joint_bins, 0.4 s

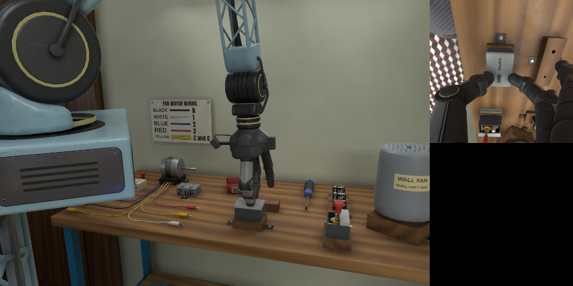R joints -29 37 1 132 -16 10 -9, 472 228 88, 4 -2 -100, 58 82 1, 24, tips 0 -25 176, 30 99 174, 0 22 178, -30 99 174. Torso joints 645. Base. Camera 170 -516 403, 26 94 -21, 96 -27 -3

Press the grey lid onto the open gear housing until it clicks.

128 128 128 128 128 128 128 68 128 119 130 128 142 118 128 140 131 128 142 118 128 128 128 128
